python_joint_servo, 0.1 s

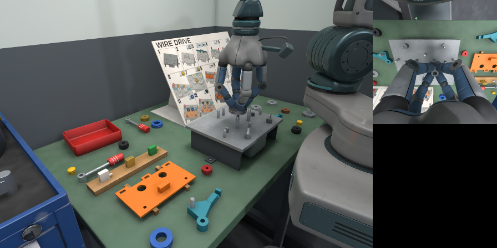R joints 53 -90 -16 137 0 59 0, 343 3 149, 0 0 -100, 80 60 0, 13, tips 0 -16 157, 16 0 157, 0 16 157, -16 0 157. Torso joints 573. Base. Camera 133 524 364, 52 -72 -45, -82 -58 -1
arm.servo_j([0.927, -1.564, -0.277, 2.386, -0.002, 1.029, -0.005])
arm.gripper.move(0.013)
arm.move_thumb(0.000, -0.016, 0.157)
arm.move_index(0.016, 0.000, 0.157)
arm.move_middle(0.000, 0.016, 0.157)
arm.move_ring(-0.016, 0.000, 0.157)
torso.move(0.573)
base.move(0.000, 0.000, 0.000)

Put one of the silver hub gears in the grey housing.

arm.servo_j([0.930, -1.566, -0.278, 2.394, -0.002, 1.021, -0.005])
arm.gripper.move(0.000)
arm.move_thumb(0.000, -0.005, 0.152)
arm.move_index(-0.001, 0.000, 0.148)
arm.move_middle(0.000, 0.000, 0.148)
arm.move_ring(0.000, 0.000, 0.148)
